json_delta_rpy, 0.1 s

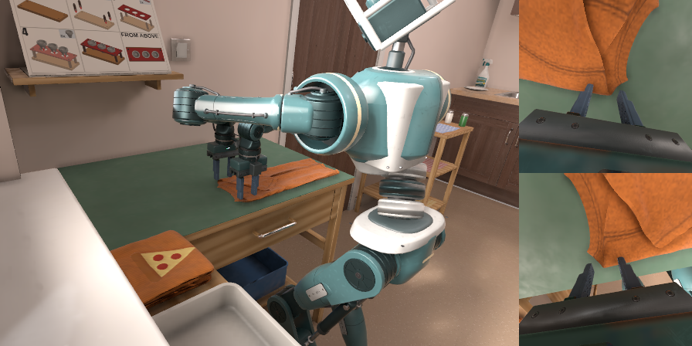R 318 208 35, -1 0 -100, -1 -100 0, 44. L 478 191 34, 0 2 -100, 2 100 2, 44. Base. Camera -425 815 516, 69 -61 -39, -64 -77 7

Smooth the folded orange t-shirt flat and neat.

{"left": {"position": {"x": 0.2, "y": 0.4, "z": 0.0}}}
